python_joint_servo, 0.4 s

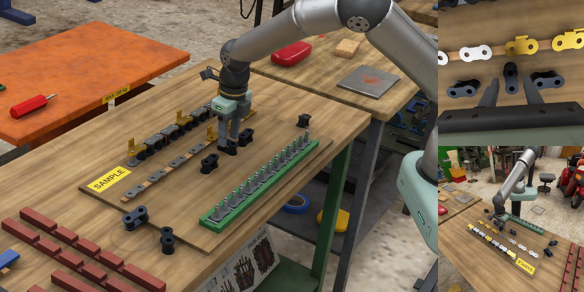R joints -12 47 -44 99 41 51 -11, 544 -180 51, 0 0 -100, -64 -77 0, 42. Torso joints 543. Camera 727 1237 887, -10 -85 -52, -99 7 8
arm.servo_j([-0.202, 0.828, -0.768, 1.735, 0.722, 0.885, -0.197])
arm.gripper.move(0.042)
torso.move(0.543)

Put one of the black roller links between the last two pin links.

arm.servo_j([-0.190, 0.848, -0.749, 1.736, 0.737, 0.863, -0.205])
arm.gripper.move(0.002)
